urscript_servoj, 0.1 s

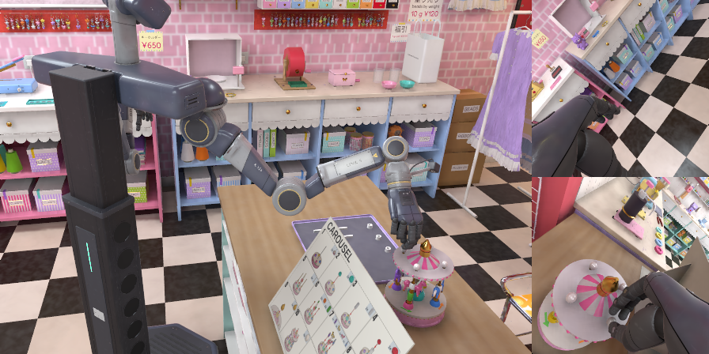R joints 70 57 -13 58 -26 -104 69, 230 -748 188, 0 0 -100, -76 -65 0, 7, tips 15 36 124, 24 57 126, 7 59 125, -9 40 64, -21 39 58. L joints 21 27 11 122 1 -112 -9, 411 368 218, 0 0 -100, -92 -39 1, 96, tips 15 12 123, 21 -106 124, 4 -106 125, -13 -107 122, -28 -104 102. Torso joints 616. Base. Camera -817 -964 858, 76 47 -44, 54 -84 3
servoj([1.2175, 0.9968, -0.2259, 1.0085, -0.4551, -1.8154, 1.2084]) # right
rq_move(235) # right
set_thumb([0.015, 0.036, 0.124]) # right
set_index([0.024, 0.057, 0.126]) # right
set_middle([0.007, 0.059, 0.125]) # right
set_ring([-0.009, 0.040, 0.064]) # right
set_little([-0.021, 0.039, 0.058]) # right
servoj([0.3643, 0.4701, 0.1936, 2.1344, 0.0135, -1.9624, -0.1521]) # left
rq_move(0) # left
set_thumb([0.015, 0.012, 0.123]) # left
set_index([0.021, -0.106, 0.124]) # left
set_middle([0.004, -0.106, 0.125]) # left
set_ring([-0.013, -0.107, 0.122]) # left
set_little([-0.028, -0.104, 0.102]) # left
set_torso([0.616])
set_base([0.000, 0.000, 0.0000])

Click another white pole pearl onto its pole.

servoj([1.2193, 0.9905, -0.2264, 1.0126, -0.4548, -1.8116, 1.2071]) # right
rq_move(200) # right
set_thumb([0.015, 0.029, 0.124]) # right
set_index([0.023, 0.064, 0.125]) # right
set_middle([0.007, 0.065, 0.126]) # right
set_ring([-0.010, 0.040, 0.065]) # right
set_little([-0.021, 0.040, 0.059]) # right
set_base([0.000, 0.000, 0.0003])
